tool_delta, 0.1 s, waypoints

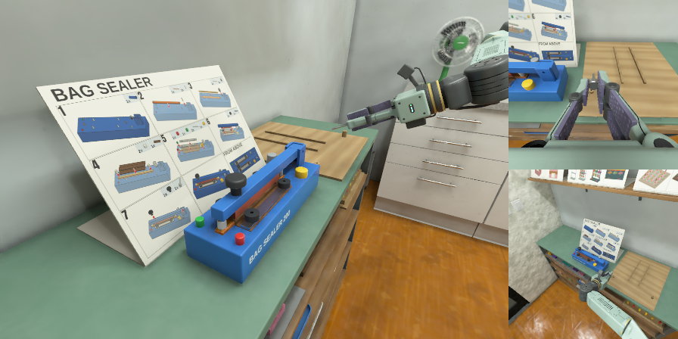R 247 175 611, -76 45 46, 51 0 86, 13. Base. Camera 323, 0 45 89, 100 0 0

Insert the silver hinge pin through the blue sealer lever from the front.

R474401487500542500487 B499500500
